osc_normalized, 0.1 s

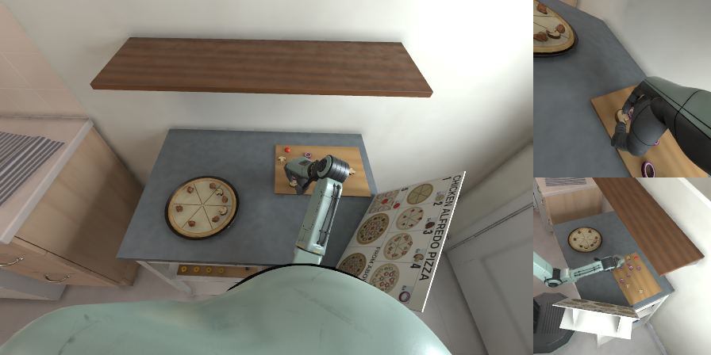R 602 161 29, 2 3 -100, 58 82 3, 11, tips 22 34 128, 23 77 131, 8 53 81, -13 49 72. Base. Head 26 54. Camera 96 32 772, 53 26 -81, 44 -90 0

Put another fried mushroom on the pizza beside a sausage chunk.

[-0.001, 0.000, 0.022, 0.000, 0.000, 0.000, 0.84, 0.000, 0.000, 0.000, 0.000, 0.000, 0.000, 0.000, 0.000, 0.000, 0.000, 0.000, 0.000, 0.000, 0.000, 0.000, 0.000, 0.000]
